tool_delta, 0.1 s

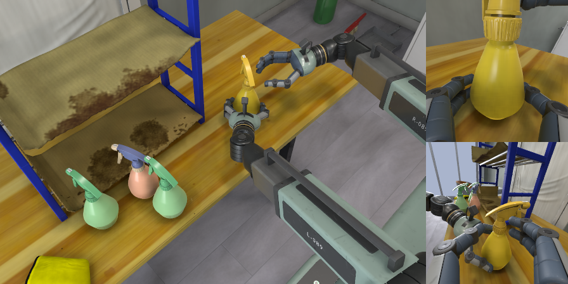R 138 715 800, -94 15 -31, -33 -15 93, 41, tips 0 -30 146, 12 28 147, -12 28 147. L 89 831 793, 11 34 93, 99 0 -12, 74, tips 0 48 145, 12 -44 146, -12 -43 146. Camera 874, -1 79 62, 100 2 0

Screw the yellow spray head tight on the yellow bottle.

R520499492512486487500t500499500i500500500m500500500 L500500500500500500485t500487499i500510499m500509499
